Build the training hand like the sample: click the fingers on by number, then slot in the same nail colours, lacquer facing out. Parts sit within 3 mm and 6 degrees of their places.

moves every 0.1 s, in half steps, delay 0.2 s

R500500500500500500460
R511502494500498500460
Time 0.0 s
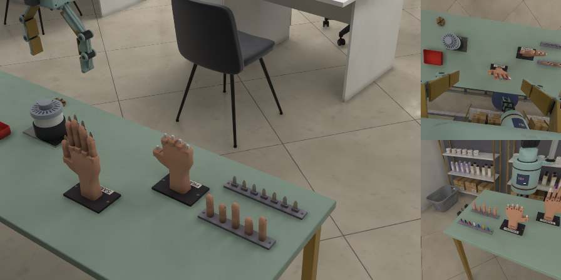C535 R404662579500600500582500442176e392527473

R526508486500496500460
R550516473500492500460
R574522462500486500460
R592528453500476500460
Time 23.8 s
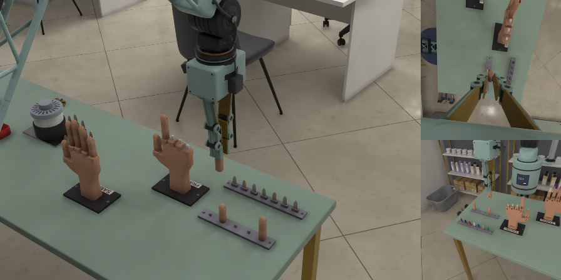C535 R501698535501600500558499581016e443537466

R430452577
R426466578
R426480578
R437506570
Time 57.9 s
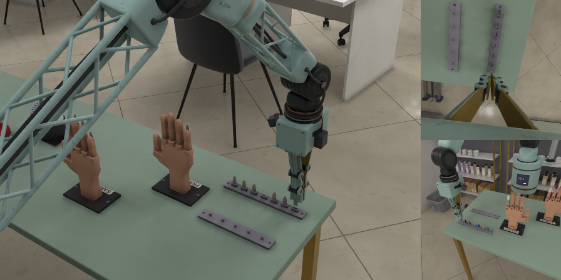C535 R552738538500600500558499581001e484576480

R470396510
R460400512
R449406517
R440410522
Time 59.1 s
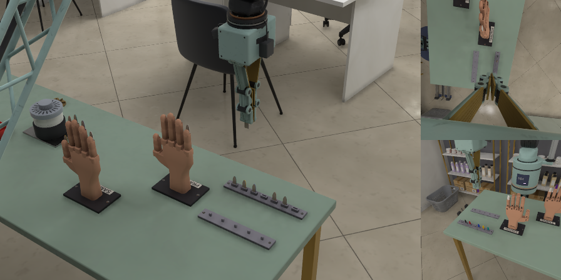C535 R518685550501600500558499581001e449543471

R396484535
R398494535
R402510534
R414524532
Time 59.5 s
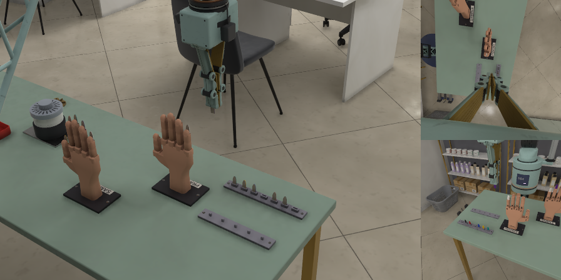C535 R497679557501600500558499581001e437537472

R442534522
R470534512
R490528502
R498520500
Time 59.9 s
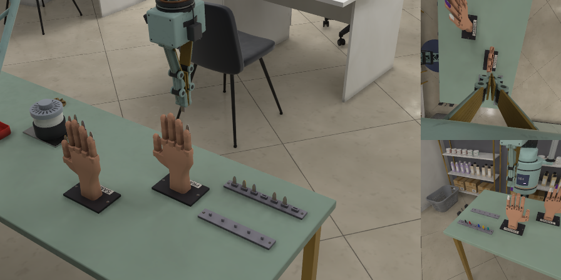C535 R479682563501600499558500582001e429537476

hold
hold
hold
R500500500
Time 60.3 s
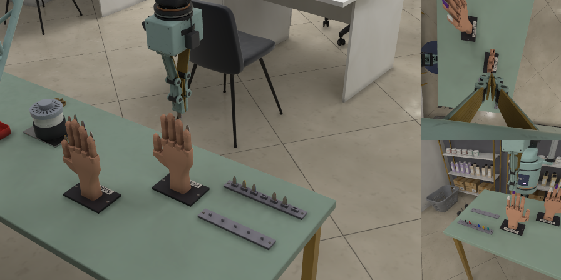C535 R478686564500600500558500581001e430538477

R500504500
R500506500
R500510500
R500510500
R500512500
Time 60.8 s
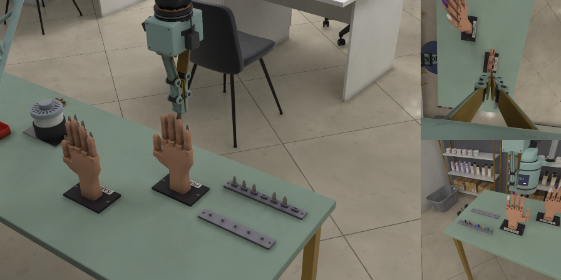C535 R478687564500600500558500581001e430538477

R500512500
R500512500
R500512500
R500512500
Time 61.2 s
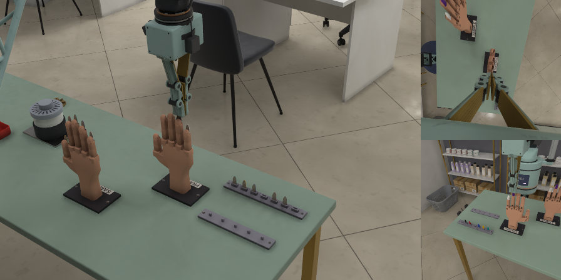C535 R478689564500600500558500581001e430539478

R500510500
R500506500
hold
hold
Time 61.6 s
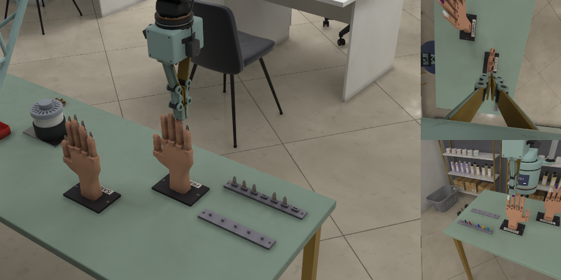C535 R478692564500600500558500581001e431540479

R500502500500500500510
R500502500500500500507
hold
hold
hold
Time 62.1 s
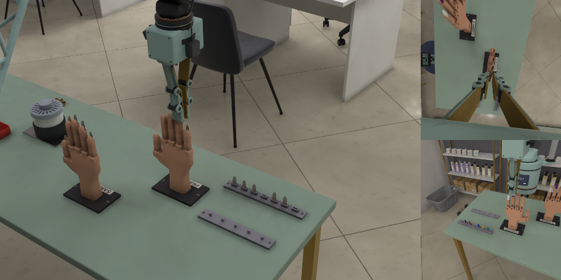C535 R478692564500600500558500581013e431540480

hold
R500482500
R504466501
R522460501
R546472503
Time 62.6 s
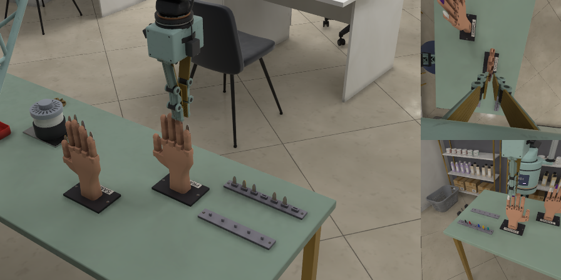C535 R478690564500600500558500581013e431540479

R572500505
R586526507
R588558507
R578576503
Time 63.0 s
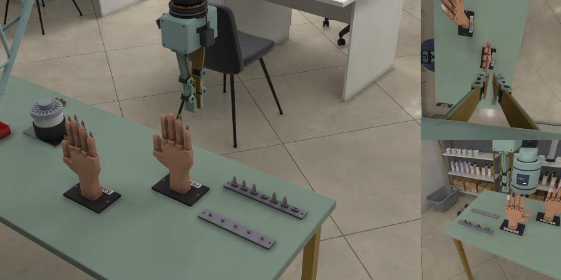C535 R489686564500600500558500582013e434540478

R564588503
R552596504
R542602504
R532606501
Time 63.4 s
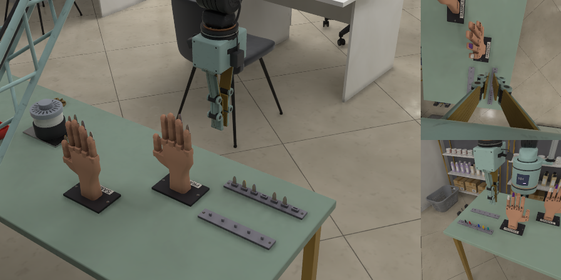C535 R505702565498600499558502581013e447551485

R524608500
R518608501
R512604502
R506594501
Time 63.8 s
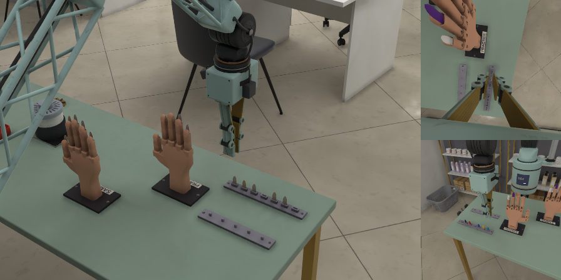C535 R511724566499600499558501581013e457563493

R502570500
R500546500
R498526500
R498514500
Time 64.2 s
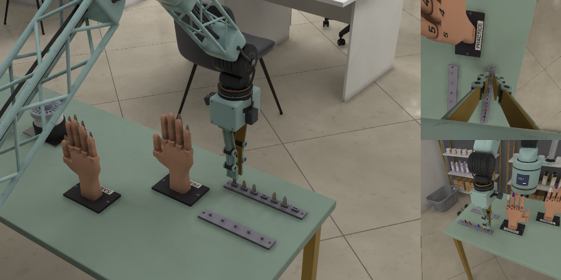C535 R513742566499600499558501581013e462574499

hold
hold
R500502500
R500502500
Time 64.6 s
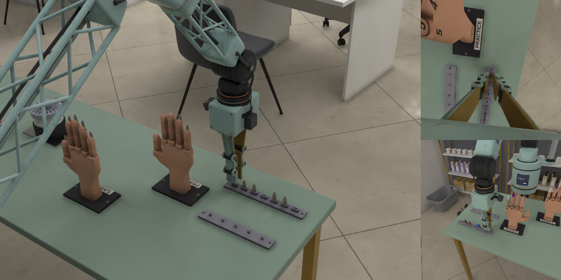C535 R512744566500600500558500581013e463576500

hold
hold
R500500500500500500487
hold
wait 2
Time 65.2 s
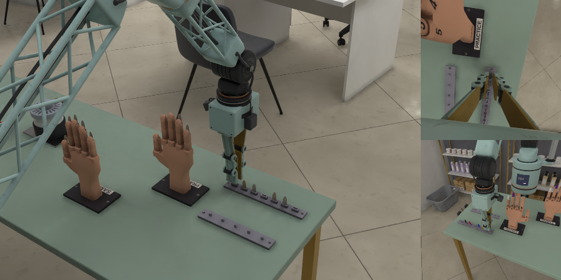C535 R512745566500600500558500581013e463576500

hold
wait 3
R500486500
R500466500
R500438500
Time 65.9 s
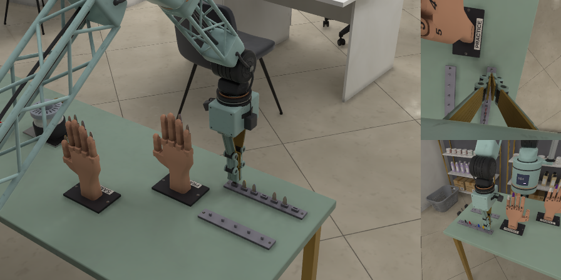C535 R512745566500600500558500581001e463576500

R500418500
R498404500
R496394499
R492392501
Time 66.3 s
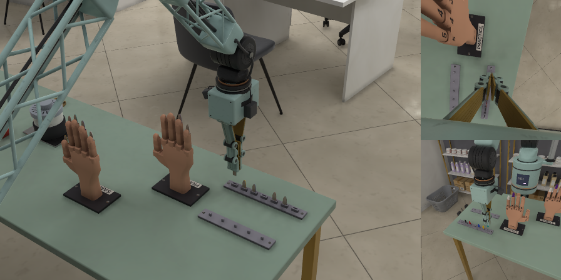C535 R512733566500600501558499581001e460569496

R484394502
R473396502
R465398503
R453402503
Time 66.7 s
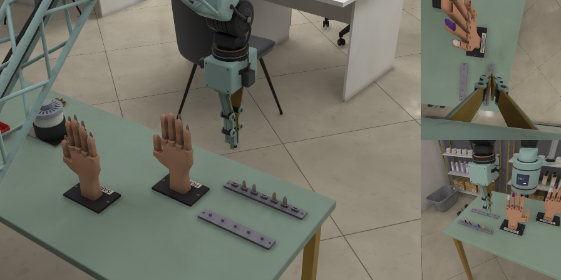C535 R510710566500600501558499581001e453557488

R443410504
R431420504
R422428505
R410442507
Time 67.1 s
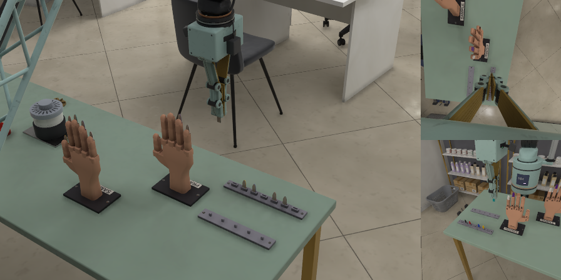C535 R501689566501600501558499581001e442546481

R404460506
R410488505
R429512504
R455532503
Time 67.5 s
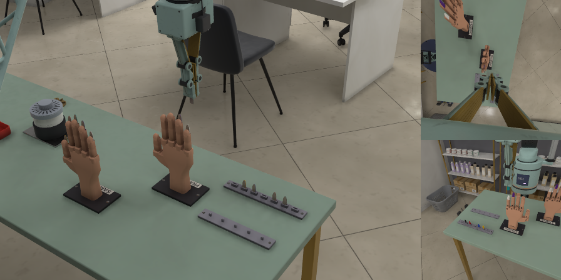C535 R483677567501600501558499581001e430537476

R480538501
R494530501
R500518500
hold
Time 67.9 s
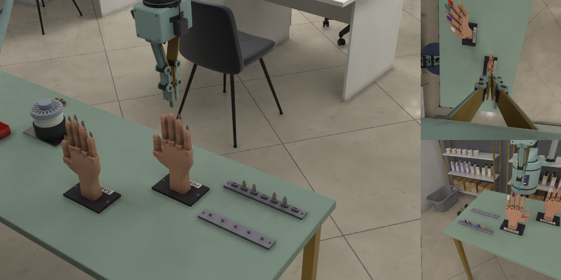C535 R472681568501600500558500582001e425537478

hold
hold
R500502500
R500506500
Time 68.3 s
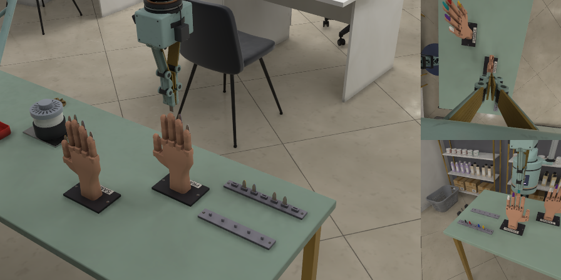C535 R472684568500600500558500581001e426538478

R500508502
R500510502
R500512500
R500512500
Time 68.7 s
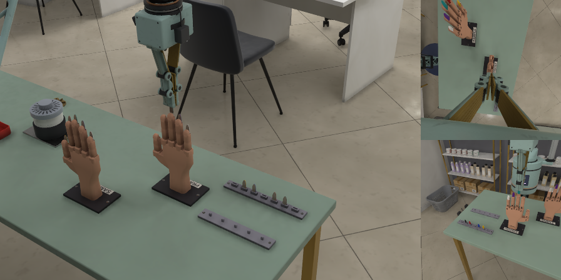C535 R472685568500600500558500581001e426538479

R500512500
R498510500
R498512498
R500512498
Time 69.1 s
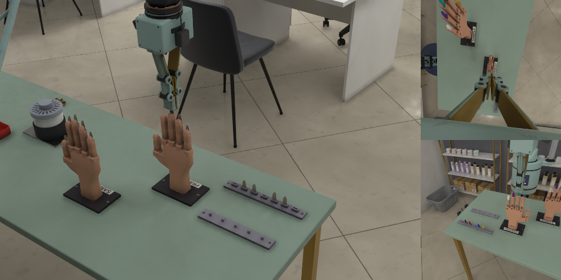C535 R472687568500600500558500581001e427539480

R500512500
hold
R500500500
hold
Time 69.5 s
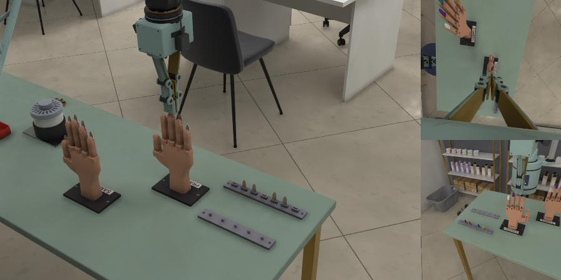C535 R472689568500600500558500581001e427539481

hold
hold
hold
hold
R500500500500500500510
R500500500500500500507
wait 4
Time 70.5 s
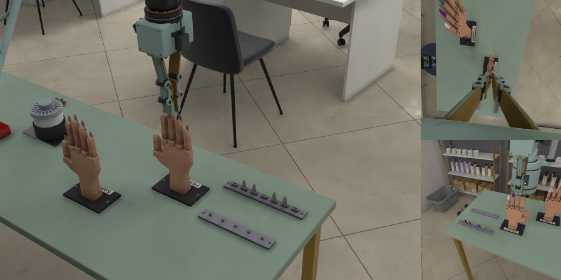C535 R472689568500600500558500581016e427539481

hold
hold
hold
R500480500
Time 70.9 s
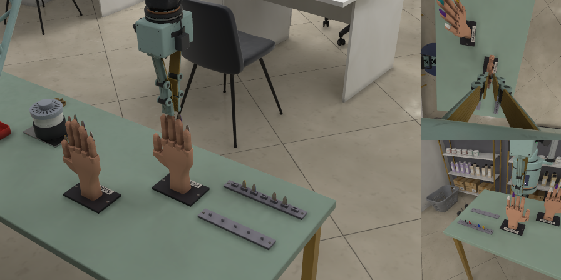C535 R472689568500600500558500581013e427539481

R506460499
R525448492
R549454485
R578474477
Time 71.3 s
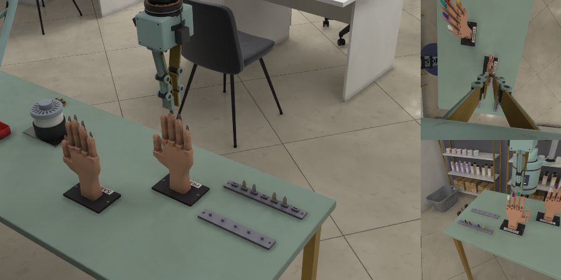C535 R473684568500600500558500582013e427538479

R597494470
R608518467
R606532467
R601544470
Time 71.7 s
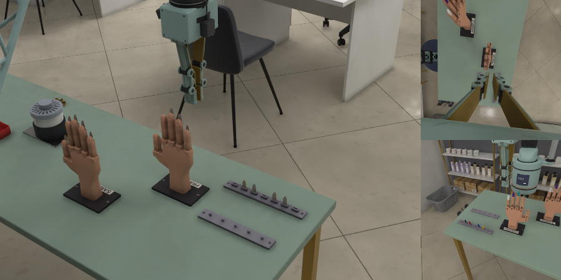C535 R490679563499600500558500582013e433538475

R597554470
R591564471
R585572474
R578582477
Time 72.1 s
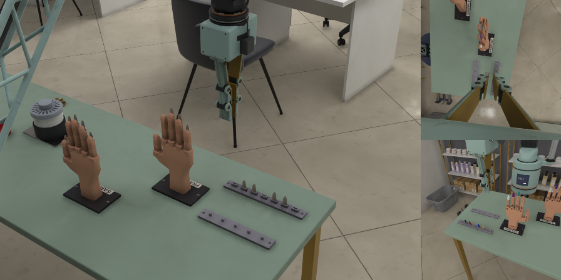C535 R511689556498600500558501581013e447545476

R572588478
R561594481
R555600484
R544606488
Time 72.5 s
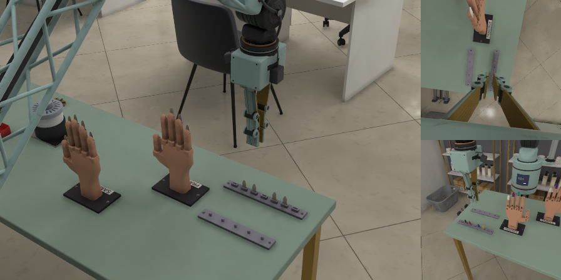C535 R527706551498600500558501581013e460555479

R534608489
R523608493
R513600496
R506578499
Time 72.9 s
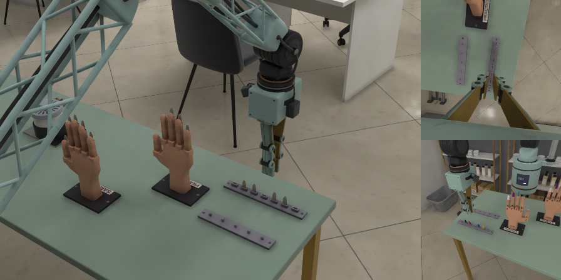C535 R536728548498600499558501581013e472567483

R500552500
R500530502
R498516500
R498508500
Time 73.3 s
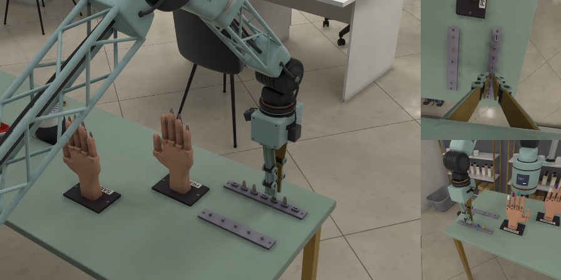C535 R538743548499600500558501581013e478576488

hold
hold
hold
R500500500500500500487
hold
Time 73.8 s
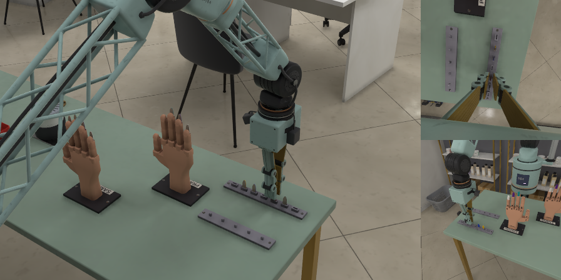C535 R537744548500600500558500582013e478577488

hold
hold
hold
hold
hold
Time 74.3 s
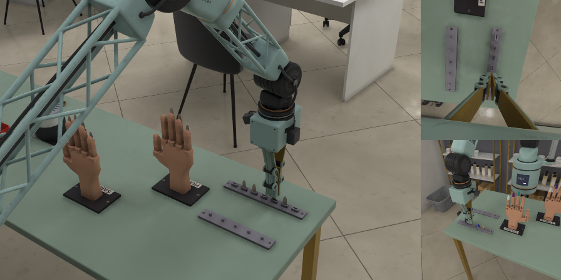C535 R537744548500600500558500582001e478577488

hold
R500486500
R500466500
R498438500
R494418501
R485398504
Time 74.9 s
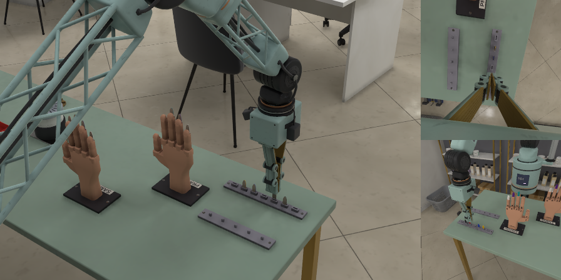C535 R537740548500600500558500582001e477575487

R478392509
R468392511
R459394514
R449400519
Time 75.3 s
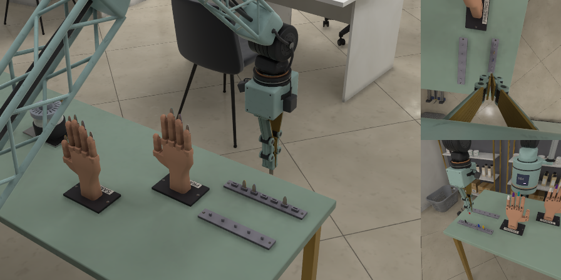C535 R534718549501600501558499581001e469564482

R440404522
R432410524
R425418525
R417426528
